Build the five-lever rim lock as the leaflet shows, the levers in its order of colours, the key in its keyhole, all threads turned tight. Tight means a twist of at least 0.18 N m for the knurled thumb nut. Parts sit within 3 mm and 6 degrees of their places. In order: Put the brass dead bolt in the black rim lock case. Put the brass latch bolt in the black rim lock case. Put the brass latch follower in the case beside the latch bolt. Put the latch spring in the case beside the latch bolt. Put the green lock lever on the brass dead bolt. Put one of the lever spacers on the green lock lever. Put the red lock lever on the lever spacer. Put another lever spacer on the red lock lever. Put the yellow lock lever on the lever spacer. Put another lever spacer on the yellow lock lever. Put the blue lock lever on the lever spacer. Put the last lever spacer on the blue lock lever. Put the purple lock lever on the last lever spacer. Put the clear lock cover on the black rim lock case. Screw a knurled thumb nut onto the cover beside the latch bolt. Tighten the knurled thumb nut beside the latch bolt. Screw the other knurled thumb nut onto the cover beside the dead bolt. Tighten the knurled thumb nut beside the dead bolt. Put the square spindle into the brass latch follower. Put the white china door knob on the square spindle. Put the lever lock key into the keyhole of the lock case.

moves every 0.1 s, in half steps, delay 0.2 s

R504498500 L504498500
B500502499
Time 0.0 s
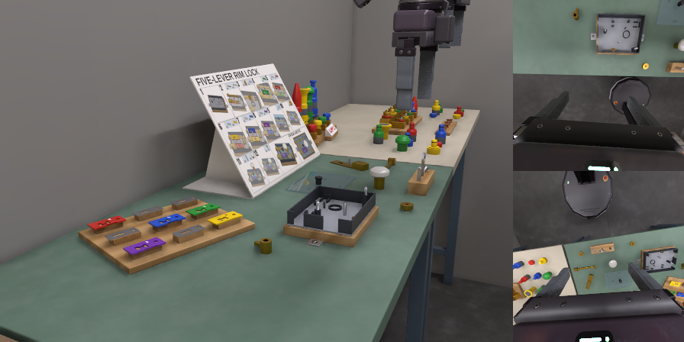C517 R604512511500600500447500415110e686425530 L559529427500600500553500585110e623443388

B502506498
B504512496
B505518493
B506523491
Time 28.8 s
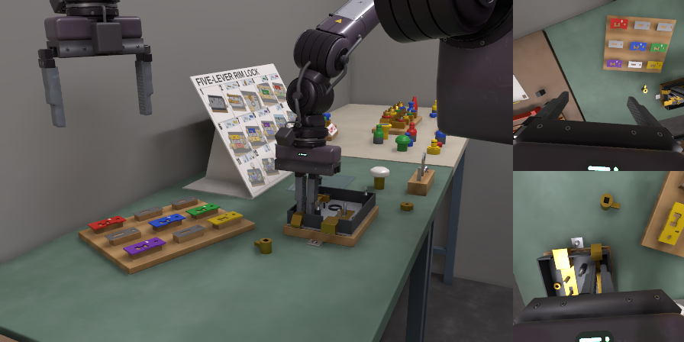C517 R522584455496600491412501548008e578474496 L449529408500600500577500563110e497444351

hold
hold
R503502499494500504500
R503500499490500506500
R503502499491500504500
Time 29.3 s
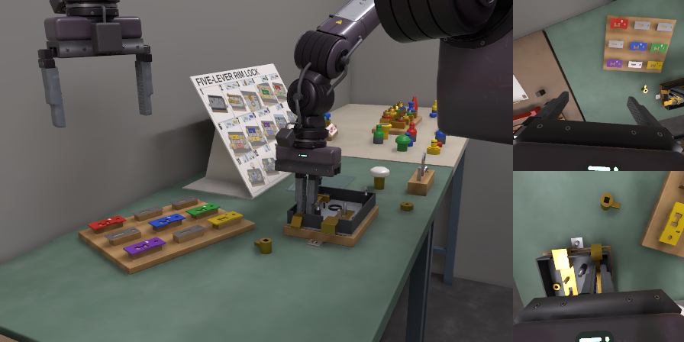C517 R522585455495599491412500548007e578475496 L449529408500600500577500563110e497444351

R503502499495500502500
hold
hold
R503502499496500503500
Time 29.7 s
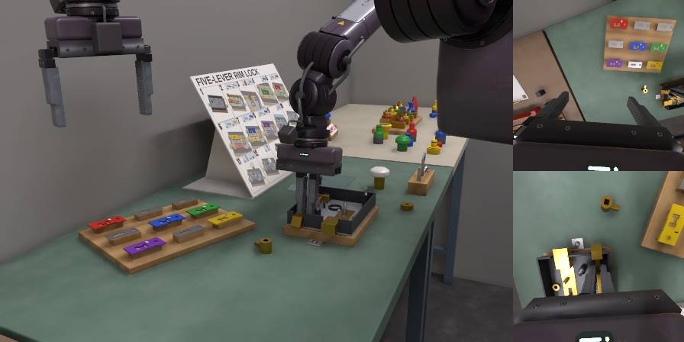C517 R522585455493599486412500547007e580475499 L449529408500600500577500563110e497444351

R505500498493500505500
R505500498490500506500
R505502498
hold
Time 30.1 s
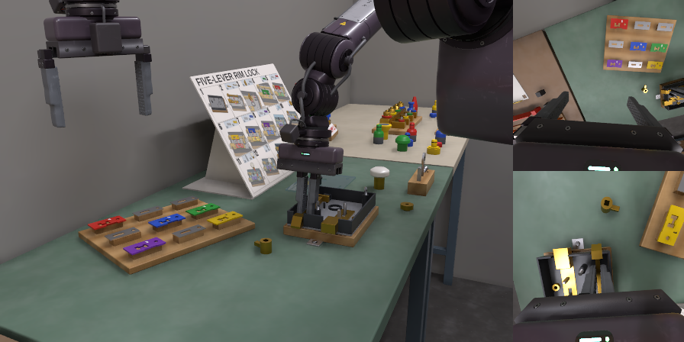C517 R522585455491598484412500547007e582476501 L449529408500600500577500563110e497444351

hold
R503498499500500500500
hold
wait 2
R503498499500500500510
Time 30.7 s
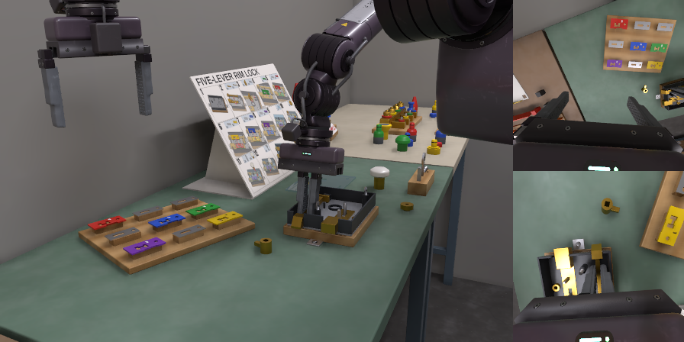C517 R522585455490598482412500547007e583476502 L449529408500600500577500563110e497444351

R503498499500500500506
hold
hold
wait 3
R503488499499500502500
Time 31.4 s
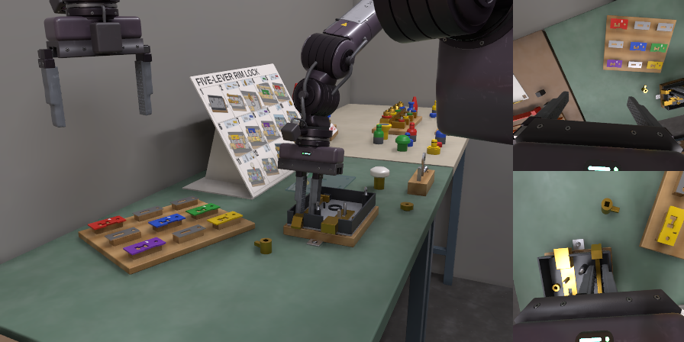C517 R522585455490598482412500547013e583476502 L449529408500600500577500563110e497444351

R504472500
R511462505
R518458514
R535462532
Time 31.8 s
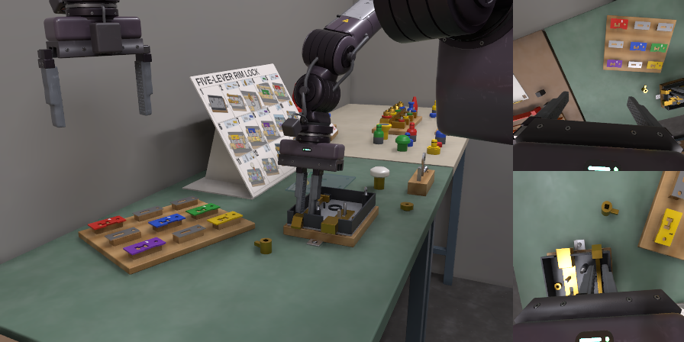C517 R522582455489598481412499547013e584475503 L449529408500600500577500563110e497444351

R559468555500500500509
R577474573
R588478583
R593482586501500498500
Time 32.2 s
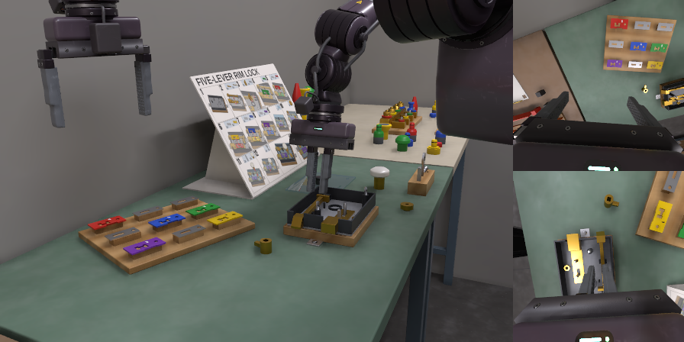C517 R529574462489598482412499547013e594468509 L448529408500600500577500563110e497444351

R596484585e602478525
R596486585505500496500e599480517
R597490583509500496500e601504518
R601496583510500494500e605528518
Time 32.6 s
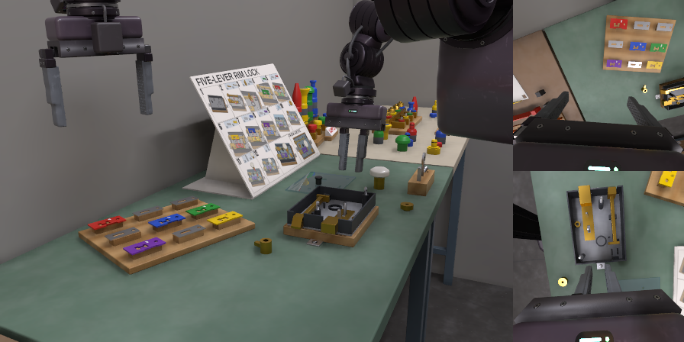C517 R549569481489598482412499547022e617463517 L449529408500600500577500563110e497444351

R607502582511500492500e604542513
R608502578514500491500e600538502
R609498576514500491500
R602496573513500493500
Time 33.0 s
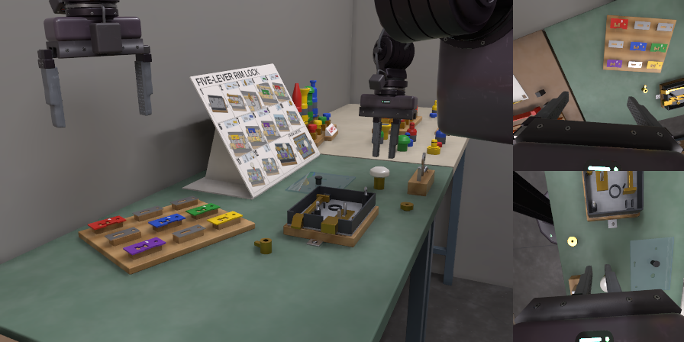C517 R571568499493599488412499547022e642468521 L449529408500600500577500563110e496444351

R591496569510500494500
R568514555507500495500
R543540538506500496500
R524550523
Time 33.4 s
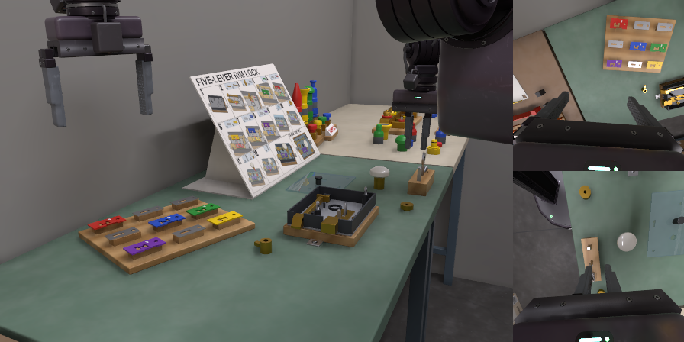C517 R593568515497600497412499547022e664474517 L449529408500600500577500563110e497444351

R511542510e492520507
R504524502501500498500e489514508
hold
hold
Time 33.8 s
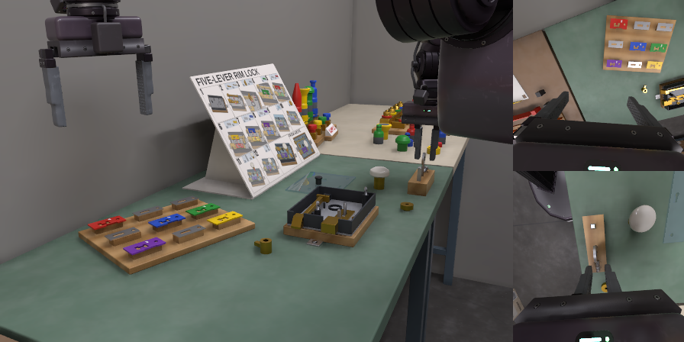C517 R599577521499600499412500547022e667479516 L449529409500600500577500563110e496444351

hold
hold
hold
L502500496
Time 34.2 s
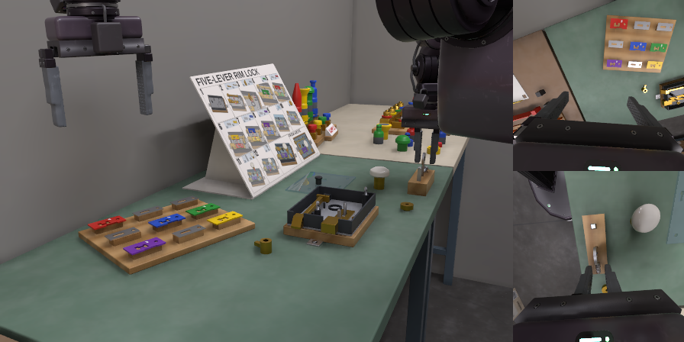C517 R599578520500600499412500547022e667479517 L449529408500600500577500563110e496444351

L501502489
L500504482503498499500
L500508478504498500500
L500512473505498498500
L502514470505496498500
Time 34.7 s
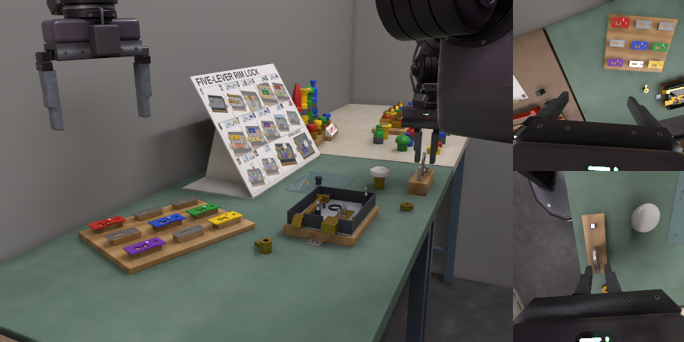C517 R599578521500600499412500547022e667479517 L448530406501600501577499564110e497444349

L503518468505496498500
L507524470506498496500
L510532471507500495500
L515538474508500493500
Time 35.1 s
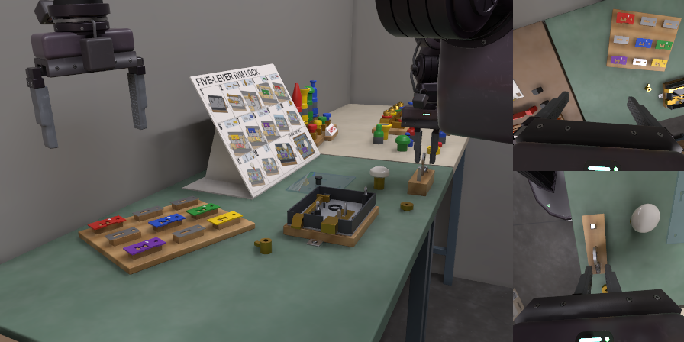C517 R599578520500600499412500547022e667479517 L449534400502600506575495566110e497449342

L520542479510502494500e499540466
L527546487510504494500e498550465
L533550497511506492500e493556470
L539554507512510490500e490558475
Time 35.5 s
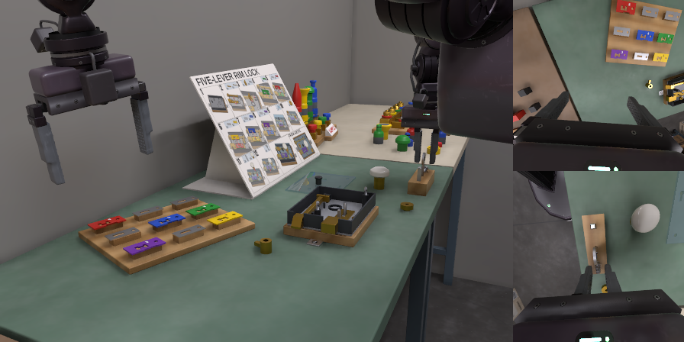C517 R599578520500600499412500547022e667479517 L452543395507599513576486564110e498456334

R502500501 L545556518514514491500e488564480
L550556530514516491500e485568486
L555554542514520491500e480568494
L561550552513524493500e478564504
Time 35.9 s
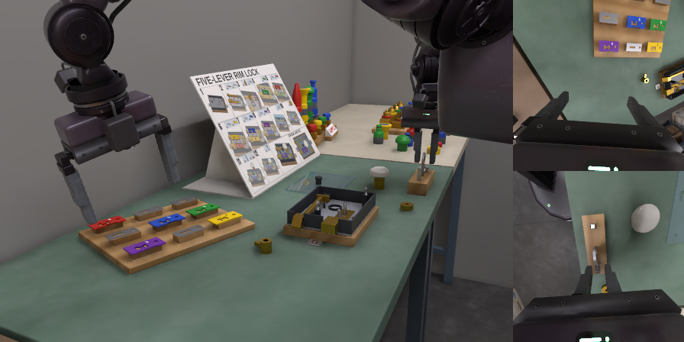C517 R599578521500600499412500547022e666479517 L460555398516597521579475556110e497469328

L565544558513528493500e474560516
L568538564512530495500e469562520
L571532568513534497500e468556528
L572524566512536499500
